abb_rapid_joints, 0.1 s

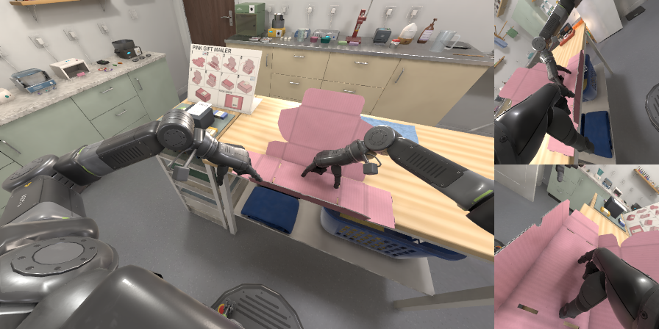R joints 83 24 -88 68 114 -61 -51, 535 -33 864, -8 2 -100, 6 100 1, 69, tips 15 -12 122, 15 101 125, 6 43 74, -10 40 66, -21 39 60. L joints 47 70 -38 132 88 -62 -13, 363 188 954, 11 -7 -99, -42 90 -11, 72, tips 15 12 123, 15 -105 124, 6 -44 75, -10 -40 66, -22 -39 59. Torso joints 265. Base. Head 24 44. Camera 96 35 1354, 61 29 -74, 41 -91 -2
T_ROB_R: MoveAbsJ [83.3,23.9,-88.2,67.7,114.1,-61.1,-51.0], vmax, fine, tool0;
T_ROB_R: g_MoveTo 69.4;
T_ROB_R: Set_thumb [14.7,-12.4,122.4];
T_ROB_R: Set_index [15.2,100.7,124.9];
T_ROB_R: Set_middle [6.2,43.2,74.5];
T_ROB_R: Set_ring [-10.2,40.3,66.2];
T_ROB_R: Set_little [-21.2,39.1,60.0];
T_ROB_L: MoveAbsJ [46.5,69.7,-37.7,131.9,88.3,-62.0,-12.7], vmax, fine, tool0;
T_ROB_L: g_MoveTo 71.7;
T_ROB_L: Set_thumb [15.3,12.2,122.8];
T_ROB_L: Set_index [15.4,-105.5,123.8];
T_ROB_L: Set_middle [6.2,-43.5,74.7];
T_ROB_L: Set_ring [-10.0,-40.3,66.4];
T_ROB_L: Set_little [-21.6,-39.3,59.3];
Set_torso [265.1];
Set_base [0.0,0.0,0.0];
Set_head [24.1,44.0];

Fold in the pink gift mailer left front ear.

T_ROB_R: MoveAbsJ [82.7,23.8,-88.6,67.5,113.8,-60.9,-51.2], vmax, fine, tool0;
T_ROB_R: g_MoveTo 54.7;
T_ROB_R: Set_thumb [14.0,-7.0,123.2];
T_ROB_R: Set_index [15.9,91.2,126.9];
T_ROB_R: Set_middle [6.2,43.1,74.4];
T_ROB_R: Set_ring [-10.2,40.5,66.2];
T_ROB_R: Set_little [-20.7,39.1,59.8];
T_ROB_L: MoveAbsJ [46.6,69.4,-37.9,131.8,88.1,-62.2,-12.6], vmax, fine, tool0;
T_ROB_L: g_MoveTo 71.9;
T_ROB_L: Set_thumb [15.4,12.4,122.8];
T_ROB_L: Set_index [15.6,-105.9,123.9];
T_ROB_L: Set_middle [6.2,-43.3,74.7];
T_ROB_L: Set_ring [-10.1,-39.8,66.2];
T_ROB_L: Set_little [-21.1,-39.5,59.5];
Set_base [0.0,-0.2,0.0];
